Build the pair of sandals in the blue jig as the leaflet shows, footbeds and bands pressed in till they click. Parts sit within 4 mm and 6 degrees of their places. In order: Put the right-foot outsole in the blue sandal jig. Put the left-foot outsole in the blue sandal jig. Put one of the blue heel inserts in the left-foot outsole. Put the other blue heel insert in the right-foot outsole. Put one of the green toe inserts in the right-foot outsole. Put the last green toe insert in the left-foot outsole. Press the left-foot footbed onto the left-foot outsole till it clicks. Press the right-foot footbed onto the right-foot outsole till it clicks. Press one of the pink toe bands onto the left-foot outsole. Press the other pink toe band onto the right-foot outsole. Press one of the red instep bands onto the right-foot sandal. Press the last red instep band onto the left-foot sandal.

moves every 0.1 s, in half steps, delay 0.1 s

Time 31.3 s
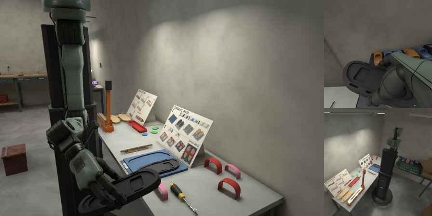C515 R467606386567572517524500403102t519497649i530618650m508619650r487552567e398583487

B496499499
B487499500
B476499498
B467500493
R496494507499500498500 B458500491
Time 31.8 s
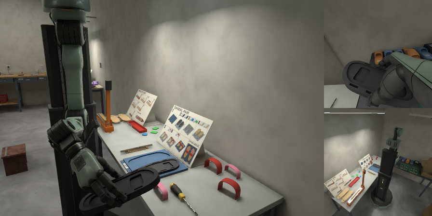C515 R466607390567572518525500403102t519497649i530618650m508619650r487552567e396583492

B451500493
B446501493
B444501493
B443501496
B444501496
